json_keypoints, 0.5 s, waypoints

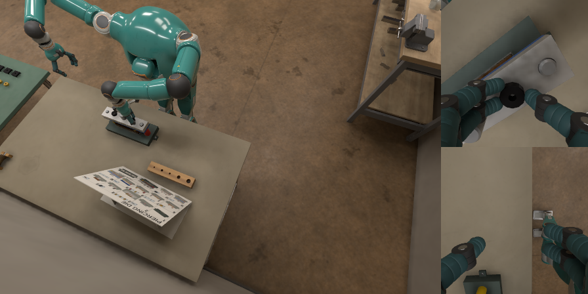R 290 -373 1069, 0 0 -100, -100 0 0, 62, tips 0 -40 145, 12 39 147, -12 39 147. L 412 59 1000, 1 0 -100, 64 77 1, 21, tips 0 19 145, 12 -19 146, -12 -20 146. Base. Camera 780 714 1983, -36 -17 -92, -37 93 -2
{"right": {"points": [289.8, -372.9, 1188.5, 330.9, -372.9, 1068.5, 248.7, -372.9, 1068.5], "thumb": [0.0, -40.2, 145.3], "index": [11.5, 39.1, 146.8], "middle": [-11.5, 39.1, 146.9]}, "left": {"points": [410.9, 58.9, 1120.4, 425.3, 75.3, 1000.7, 399.2, 43.5, 1000.2], "thumb": [0.0, 19.1, 145.4], "index": [11.5, -18.6, 146.5], "middle": [-11.5, -19.7, 146.5]}, "base": [0.0, 0.0, 0.000]}

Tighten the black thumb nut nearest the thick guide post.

{"right": {"points": [289.9, -372.7, 1188.5, 331.3, -372.8, 1068.5, 248.6, -372.8, 1068.5], "thumb": [0.0, -39.9, 145.4], "index": [11.5, 39.5, 146.8], "middle": [-11.5, 39.5, 146.9]}, "left": {"points": [411.4, 59.0, 1120.1, 423.9, 56.8, 1000.3, 403.1, 59.1, 999.9], "thumb": [0.0, -6.6, 132.4], "index": [11.5, 1.2, 138.2], "middle": [-11.5, 1.6, 138.3]}, "base": [0.0, 0.1, 0.000]}
